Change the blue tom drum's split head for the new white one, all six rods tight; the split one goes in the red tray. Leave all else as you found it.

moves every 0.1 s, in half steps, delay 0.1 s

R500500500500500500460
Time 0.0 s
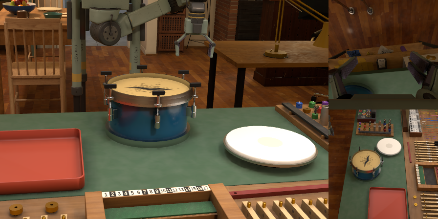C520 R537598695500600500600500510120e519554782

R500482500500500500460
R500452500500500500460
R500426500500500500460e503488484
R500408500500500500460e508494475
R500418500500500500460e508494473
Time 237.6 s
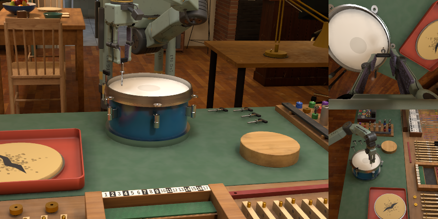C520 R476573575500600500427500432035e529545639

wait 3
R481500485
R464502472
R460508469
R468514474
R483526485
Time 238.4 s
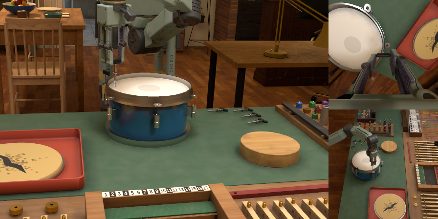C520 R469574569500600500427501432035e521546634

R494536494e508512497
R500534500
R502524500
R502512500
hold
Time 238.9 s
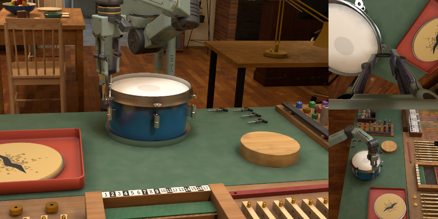C520 R468581568500600500427500432035e523549634

hold
hold
R500516500
R498534500
R500536500
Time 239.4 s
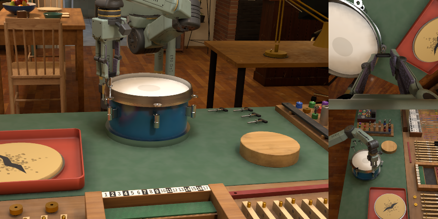C520 R468585568500600500427500432035e524551633

R500526500
R500520500
R500518500500508500500e506504502
R502512502500544500500e506506500
R504504502500582500500e506512498
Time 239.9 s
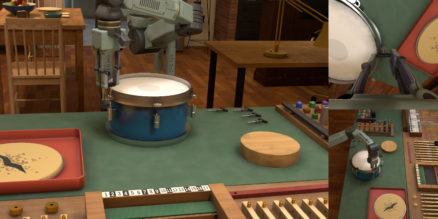C520 R468590569500600500418500442035e526553633

R506502502500604500500
R504502500500600500500e504516496
R504502500502566500500
R502502500500526500500
hold
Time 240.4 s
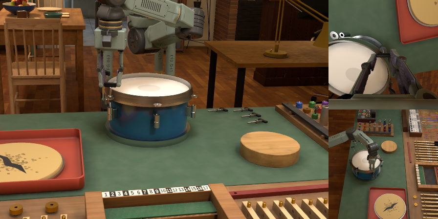C520 R469590569500600500400500504035e527556632

hold
R500502498502500500513
hold
R500502500500500500500
hold
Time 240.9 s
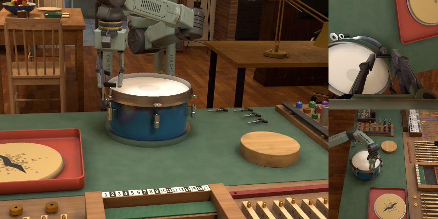C520 R469590569500600500400500504048e527557632

hold
hold
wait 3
R496508474
R489514453
R471512462
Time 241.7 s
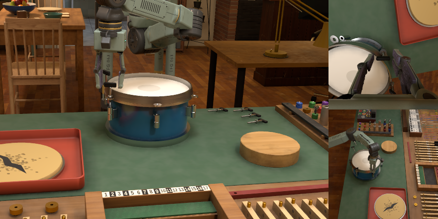C520 R468592564500600500400500504048e523558630

R455504485
R448498501e467492490
R450500505
R467500514
R486500527
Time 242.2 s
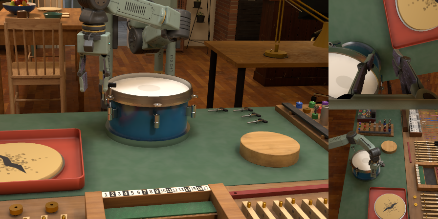C520 R456592563500600500400500504048e515557627

R501500546
R506500558
R517498543e539496519
R529498516
R542500499
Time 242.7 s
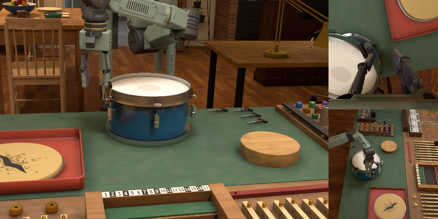C520 R459592573500600500400500504048e524557630

R548500493
R537500484
R516500473
R499502454e469496486
R492502440
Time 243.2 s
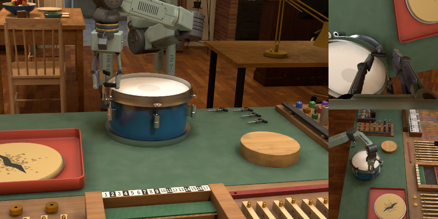C520 R466592568500600501400500504048e525558630

R483500455
R473500482
R460500501
R451500509
R463500516
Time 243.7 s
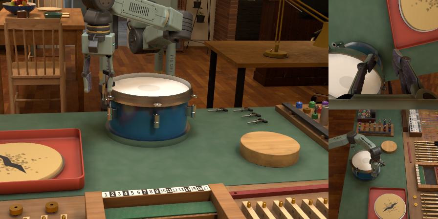C520 R458592562500600500400500504048e516558626

R484500527e513494507
R501498546e535492516
R508498560e543494519
R517498545
R529500516
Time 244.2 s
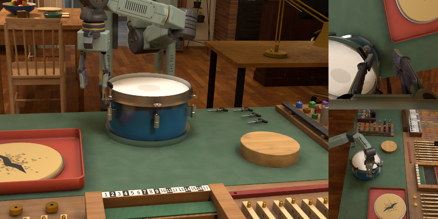C520 R457592573500600499400500505048e523557630

R542502497
R548502493
R537502484
R516500473
R501500454e469496486
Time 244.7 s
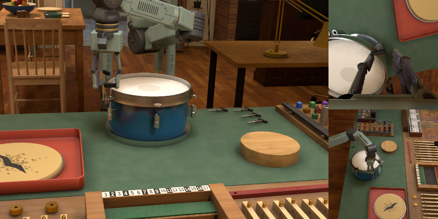C520 R466592570500600500400500504048e527558631

R492500440e453494479
R481500457
R471500484
R460500501
R452500507
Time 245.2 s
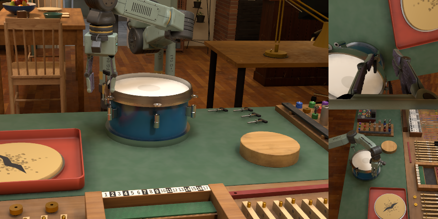C520 R461592562500600501400500504049e517558627

R463500516
R482500527
R499498546e535494516
R508500560e545492521
R517498545
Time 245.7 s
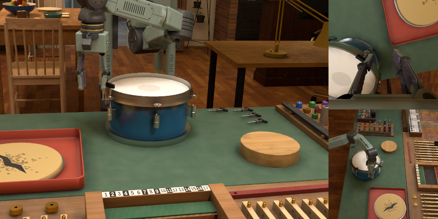C520 R456592571500600500400500505048e521557629

R529500516
R540502499
R548502493
R537500484
R519500477
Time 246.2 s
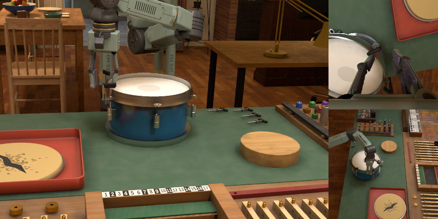C520 R465592572500600500400500504048e527558631

R503500484
R501502492
hold
hold
hold
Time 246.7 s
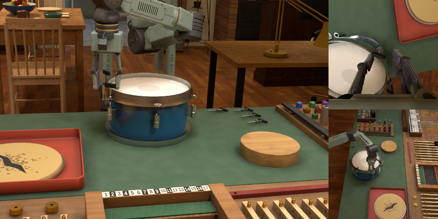C520 R466592570500600500400500504048e526559631

R496500470e477494491
R492500444e455492481
R481500457
R471500484
R460500503
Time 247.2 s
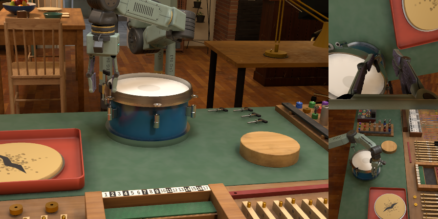C520 R463592562500600501400500504049e518558628

R452500507
R463500516
R482500527
R501498546e535496516
R508498560e545494521
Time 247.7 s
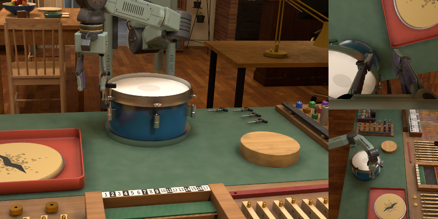C520 R456592567500600500400500505048e518558627

R517498545
R527500516
R542502499
R548502493
R537502484
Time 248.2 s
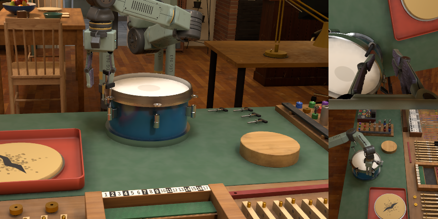C520 R464592573500600500400500504048e527558631

R517498477
R509492479
R511484487e496484504
R512468497500498500500
R510458505500494500497
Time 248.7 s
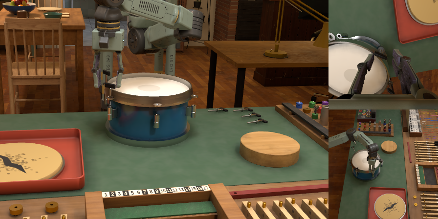C520 R468589569500600500400500504048e526556632

R523468519500480500500
R542482535500462500500
R566492552500442500500e572486551
R580496565500426500500e585484569
R591500574500418500500e587484580
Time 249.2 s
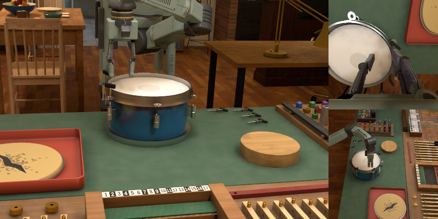C520 R480584579500600500407500464045e539552642

R591502576502418500500e582488585
R589500574502418500500e574486591
R589498572502418500500e566484596
R589500572502420500500e557484600
R589500572502420500500e549484605
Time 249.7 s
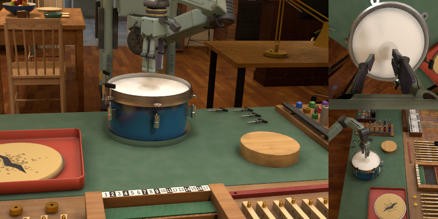C520 R504584599500600499456499410045e558549667

R589500574502418500500e541484610
R589498574502418500500e533484612
R591500574502418500500e526486615
R591504572502422500500e517490613
R589514570502432500500e519512603
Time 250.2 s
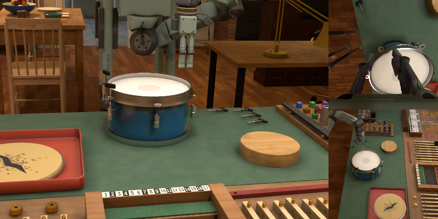C520 R528584618500600500527500404045e567545696

R587526570502442500500
R578546565502462500500
R574562561502478500500
R570574558500492500500e511552579
R566576554500498500500e507552574
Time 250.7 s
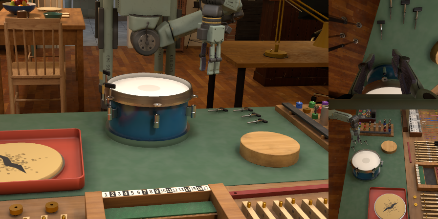C520 R548597635500600500556500417045e571556720

R566580554e503554572
R559580548e500554562
R545586537e499552548
R528586524e500546532
R515568511
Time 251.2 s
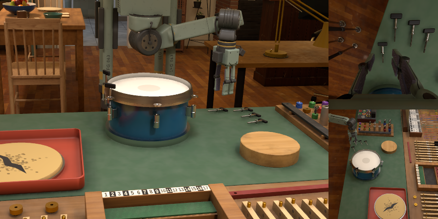C520 R562619646499600500556500417045e572570735

R506550506
R500522500
R500508500
hold
hold
hold
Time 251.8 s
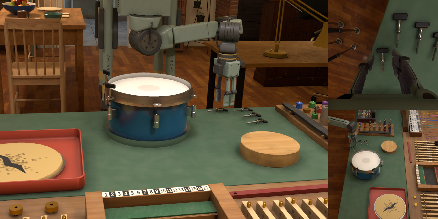C520 R563626646500600500556500417045e572574736

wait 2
R498516502500496500500
R496532502
R496536502500496500500
R500528500
R500516500
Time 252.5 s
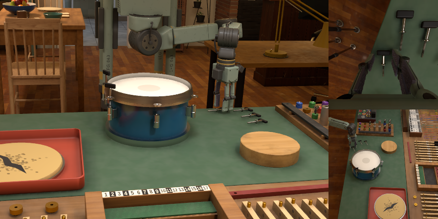C520 R562632647500600500558500419045e572577736

hold
hold
R500500500500500500487
hold
hold
hold
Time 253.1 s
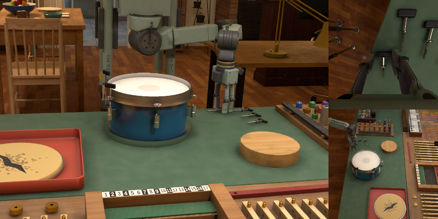C520 R562633647500600500558500419037e572578736

R500496500
R500474498e498478496
R499450490500502500500
R494442468500510500500
R488446443500516500500
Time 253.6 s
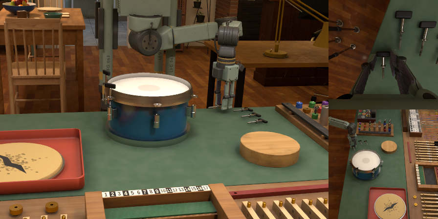C520 R562626645500600500558500418035e573573733

R483454419500522500500
R480458403500526500500e513470397
R479458397500528498500
R479458397498528498500
R477458399498528500500e493480394
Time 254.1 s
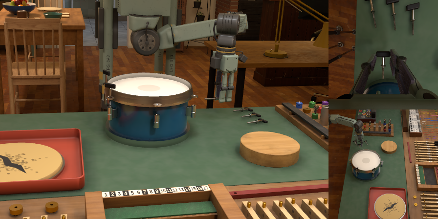C520 R557614622500600501538501407035e575566706

R478462407500526500500e488480405
R471470426498520500500e485482423
R463482448498512498500
R460488473498506498500
R463490486
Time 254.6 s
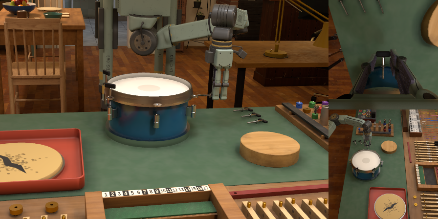C520 R549606603500600500521500402035e572562687

R478480495
R492468499
R496460500e492476497
R492456499e489472493
R486456497e489474491
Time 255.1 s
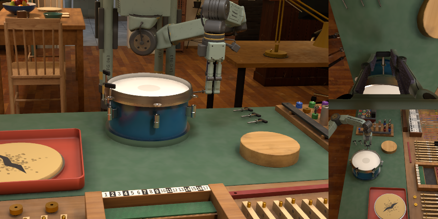C520 R545599601500600500520500402036e570558685

R480458495
R474460494
R470464494
R465470492
R463476492
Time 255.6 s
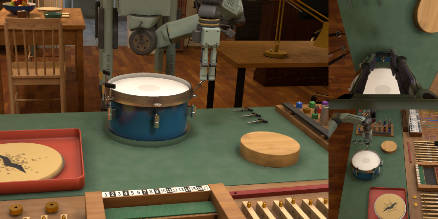C520 R538588600501600500520500402036e567553681

R465484492e487484485
R468490494500500502500e489486487
R474494496
R482498495
R492500497
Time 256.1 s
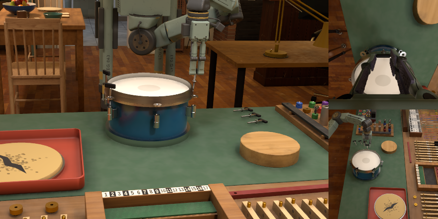C520 R530585599500600500520500402035e564550678

hold
R498500500
hold
R500496500
R506476502
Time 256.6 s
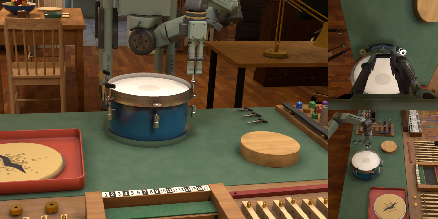C520 R529585598500600500520500402035e564550677

R510454503
R506444504500502500500e486472499
R494446504500508500500e484472497
R473464514500526498500e490484495
R449484523500546498500e498500494
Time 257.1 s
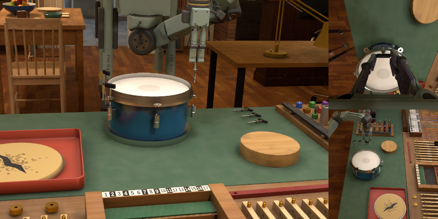C520 R529573599500600500516500401035e561545677

R426496535500566500500e501510488
R409502542502582502500e501518480
R399502547502592500500e496518470
R399502549502592500500e491520460
R407500546500586502500e488504471
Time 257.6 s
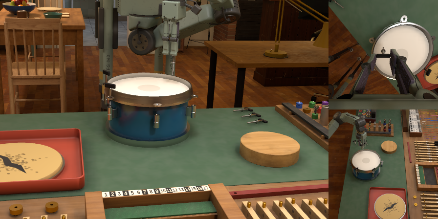C520 R508572609501600500450500413035e561549671

R415502542500578502500e483488479
R436500530502558502500e485490479
R455500521502540502500e486500477
R479502509500520502500
hold
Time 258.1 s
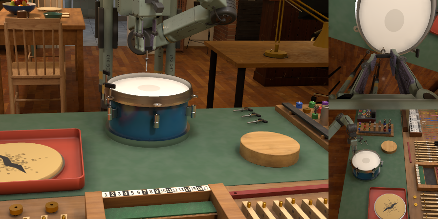C520 R491573618500600500412500452035e558548666

R498498500500500500500
hold
hold
hold
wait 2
R496502524
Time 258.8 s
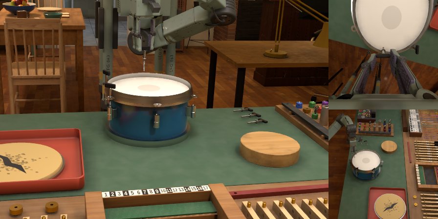C520 R490573618500600500412500453035e558548666

R491504547
R491506553e512498523
R493512541e511500521
R496526524e511508513
R499538510
